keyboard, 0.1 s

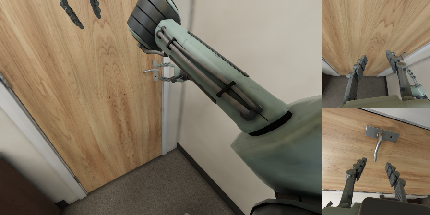R 0 137 663, -75 9 65, 6 100 -7, 60. L -252 -84 473, -24 52 82, 71 -48 51, 60. Camera 1165, 0 50 87, 100 0 0

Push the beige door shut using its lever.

esc
